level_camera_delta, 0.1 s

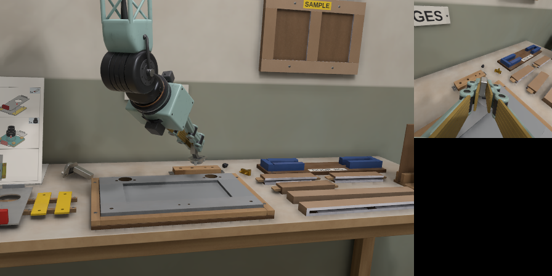R -23 253 1091, 38 58 73, 88 2 -47, 14. Camera 377, 1 21 98, 100 -5 0

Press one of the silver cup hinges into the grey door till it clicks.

R513499507499526498486
